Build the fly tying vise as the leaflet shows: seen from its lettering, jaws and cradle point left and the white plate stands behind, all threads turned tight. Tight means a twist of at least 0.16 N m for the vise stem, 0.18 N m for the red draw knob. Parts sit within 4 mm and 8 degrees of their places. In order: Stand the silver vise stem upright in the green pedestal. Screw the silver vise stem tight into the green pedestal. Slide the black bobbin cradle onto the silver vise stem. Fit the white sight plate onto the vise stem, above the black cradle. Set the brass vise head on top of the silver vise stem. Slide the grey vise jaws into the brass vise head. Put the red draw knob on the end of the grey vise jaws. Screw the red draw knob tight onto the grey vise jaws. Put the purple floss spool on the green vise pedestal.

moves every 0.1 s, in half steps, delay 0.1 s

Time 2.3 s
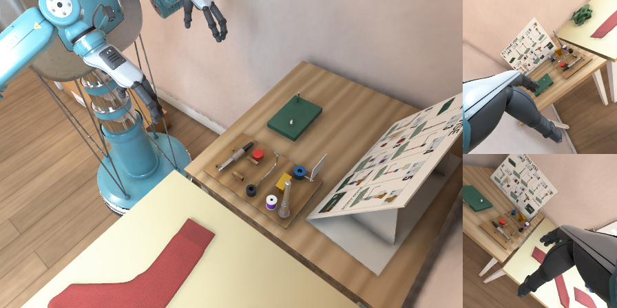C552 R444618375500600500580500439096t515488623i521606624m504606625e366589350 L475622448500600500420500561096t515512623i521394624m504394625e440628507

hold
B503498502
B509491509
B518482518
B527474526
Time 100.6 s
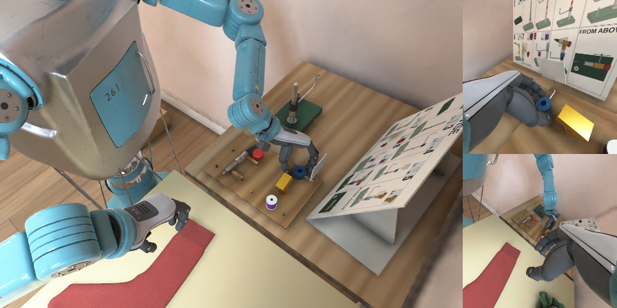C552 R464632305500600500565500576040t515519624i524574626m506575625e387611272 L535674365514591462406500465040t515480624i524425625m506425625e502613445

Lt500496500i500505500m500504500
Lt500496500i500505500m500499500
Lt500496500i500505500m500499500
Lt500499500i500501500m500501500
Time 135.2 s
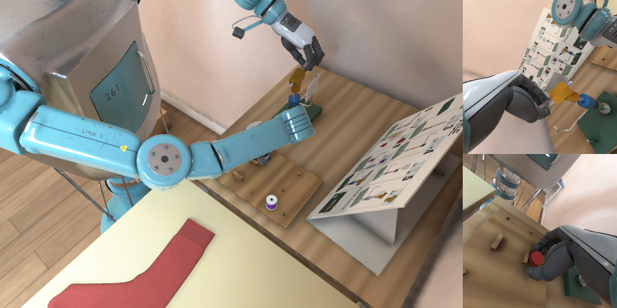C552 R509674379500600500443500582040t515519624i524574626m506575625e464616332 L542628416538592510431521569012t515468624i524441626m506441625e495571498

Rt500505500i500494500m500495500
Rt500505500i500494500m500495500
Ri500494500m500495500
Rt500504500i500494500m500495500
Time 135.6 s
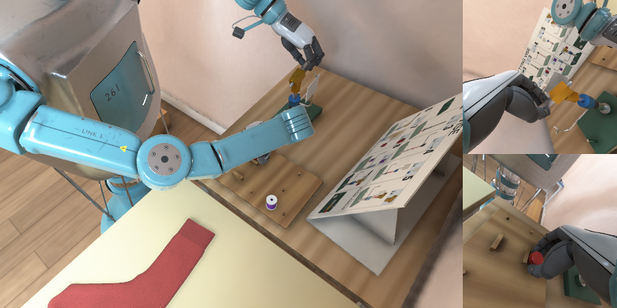C552 R509674380500600500443500582027t515525625i524566626m506568625e464616332 L542628416538592510431521569012t515468624i524441626m506441625e495571498

Rt499500500m500495500 Lt504482494m499508497
Rt500501500i500498500m500499500
Rt501510497i499495498m500497498
Rt502520494i498491497m500494497
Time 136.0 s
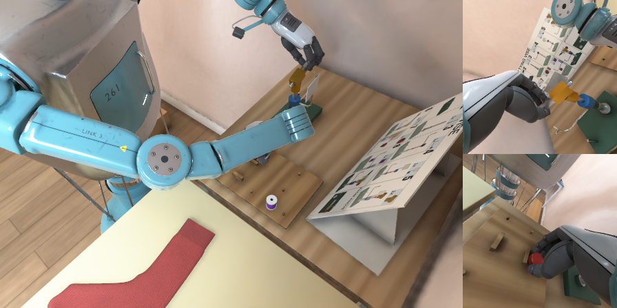C552 R509674380500600500443500582024t515524625i524563626m506565626e464616332 L542628416538592510431521569012t515468624i524441626m506441625e495571498

Rt503526492i498488496m500490496
Rt502523493m500490496
R500490500i498487496m500489496
R500470500e506482485
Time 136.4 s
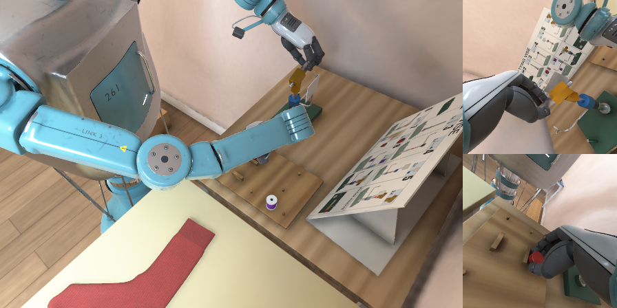C552 R509674379500600500443500582021t516528624i524563626m506565625e464616332 L542628416538592510431521569012t515468624i523441626m506441625e495571498

R502448502499496492500e508468472
R501430504495488483500
R499432506489478469500
R499454508485470458500
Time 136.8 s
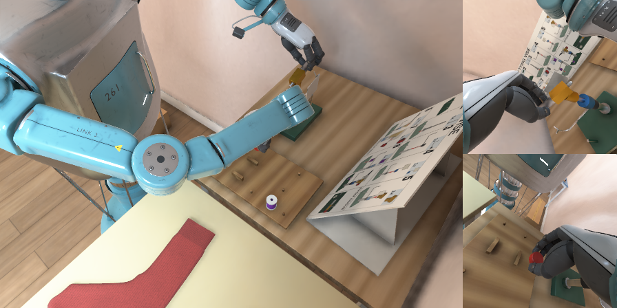C552 R510662380509600497439508579020t515528624i524563626m506564625e465610327 L542628416538592510431521569012t515468624i523441626m506441625e495571498

R502476510484466452500
R502486510484464452500
R501486508484464450500
R501488508484464450500
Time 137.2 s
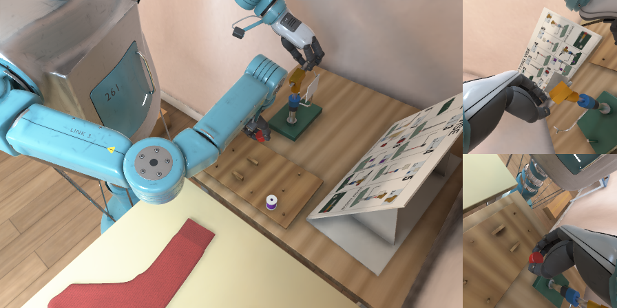C552 R511656382544590493430539559020t515528624i524563626m506564625e465606321 L542628416538592510431521569012t515468624i523441626m505441625e495571498

R503488508484464450500
R503490508484464450500e497480478
R503490506484464450500e495492479
R503490506484464450500e493502481
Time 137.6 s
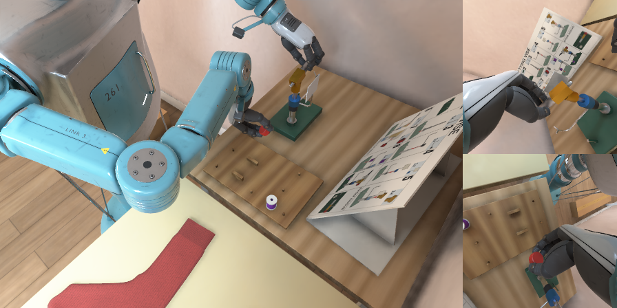C552 R513653383575566499438570535020t515528624i524563626m506564625e464603316 L542628416538592510431521569012t515468624i523441626m505441625e495571498

R505492505484464450500e491504481
R507490505484464450500
R507490505482464450500
R507490503484464450500
